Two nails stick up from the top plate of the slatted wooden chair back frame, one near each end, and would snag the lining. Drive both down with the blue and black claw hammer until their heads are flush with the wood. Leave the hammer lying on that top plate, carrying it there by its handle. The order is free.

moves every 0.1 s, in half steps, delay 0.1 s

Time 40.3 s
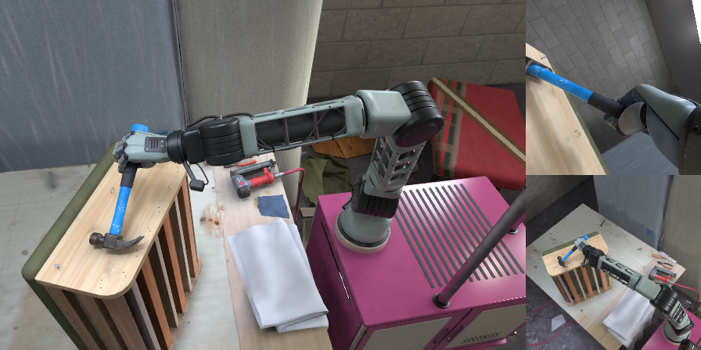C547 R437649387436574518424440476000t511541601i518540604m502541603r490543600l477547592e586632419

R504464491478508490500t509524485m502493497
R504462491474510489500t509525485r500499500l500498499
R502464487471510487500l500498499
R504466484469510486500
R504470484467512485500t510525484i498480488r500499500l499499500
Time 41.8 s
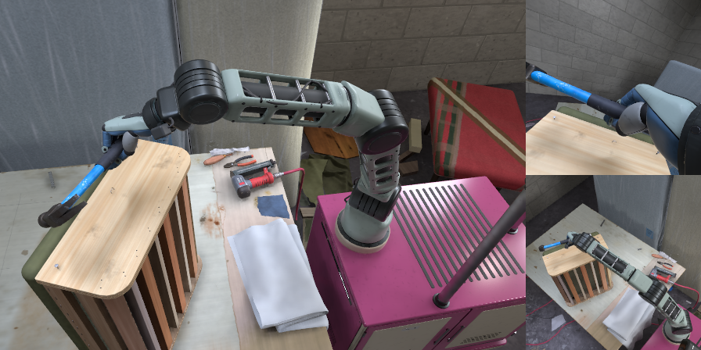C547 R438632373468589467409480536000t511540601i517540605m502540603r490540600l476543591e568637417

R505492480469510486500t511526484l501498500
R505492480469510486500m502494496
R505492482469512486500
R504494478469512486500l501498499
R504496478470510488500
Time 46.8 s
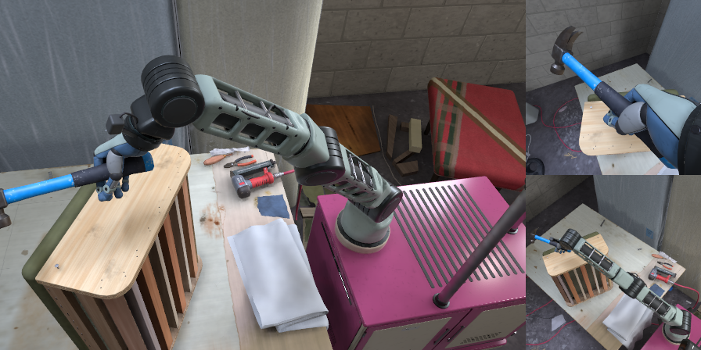C547 R440631354484579440422527557000t512540602i518538604m506541604r491535599l477540591e538656408

hold
hold
R497494505510498512500
R495498512521498523500
R497498518526498526500e580460475
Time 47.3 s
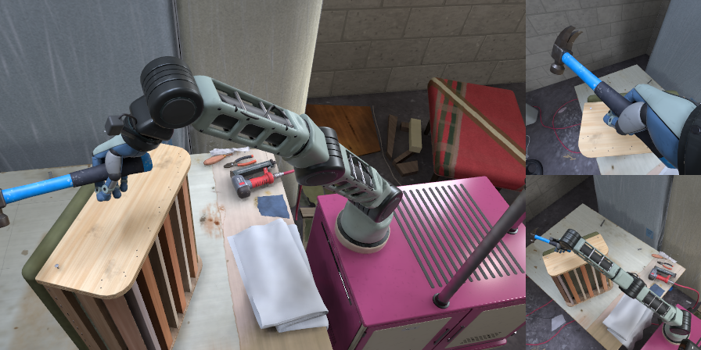C547 R439631355481581444421521557000t512540602i518538604m506541604r491535599l477540591e546652407

R495500520526498526500
R493500519527498528500
R495498518527498528500
R495502518526498526500
R497502518524496526500
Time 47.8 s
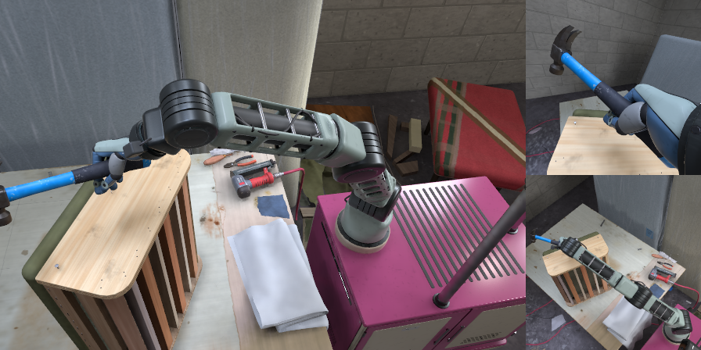C547 R437633360463586466418487556000t512540602i518538604m506541604r491535599l477540591e562646402

R496502516524496526500
R496502516524498524500
R498500509513500515500
hold
hold
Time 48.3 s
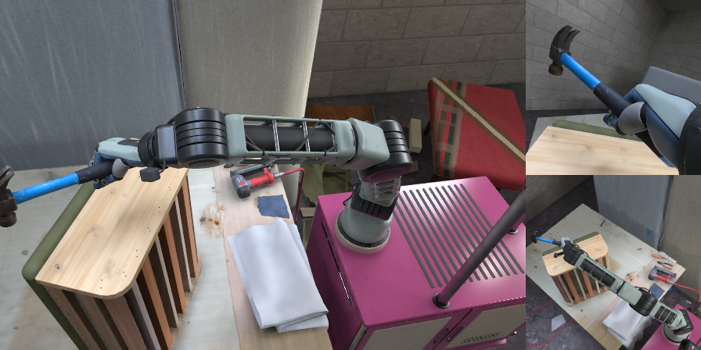C547 R435634363449584481421463549000t512540602i518538604m506541604r491535599l476540591e570643401

R502496501499500502500
hold
R503494503
hold
R502494501
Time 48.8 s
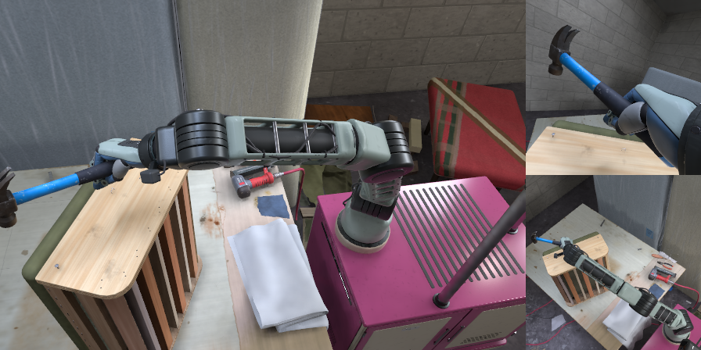C547 R435635364449584481421463549000t512540602i518538604m506541604r491535599l476540591e571643400

R502494501
hold
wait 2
R515626517529502465500
R529732529556500434500
R523654514535500457500
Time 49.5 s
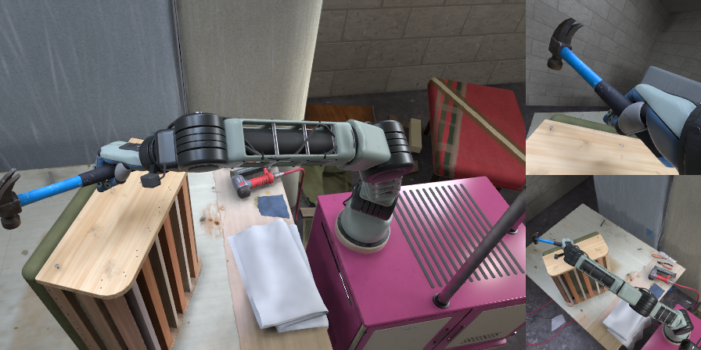C547 R436645366458590490418467546000t512540602i518538604m506541604r491535599l477540591e571644400

R505502503499502498500
R487364485466502535500
R478292475449502554500
R487342485461502540500t512528482i498478485
R497444497483500515500
